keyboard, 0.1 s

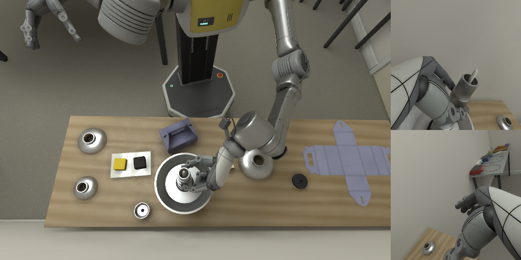R -386 473 453, 18 58 -79, -98 1 -22, 104, tips 9 -10 133, 25 112 135, 7 113 135, -11 113 131. L -7 602 92, -83 55 -1, -2 -1 100, 19, tips 15 -26 134, 16 -73 135, 7 -48 68, -11 -46 60. Camera 845, 3 93 36, 100 -4 0

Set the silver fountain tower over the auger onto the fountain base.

L> x15 thumb -2 10 4 index -2 -10 4
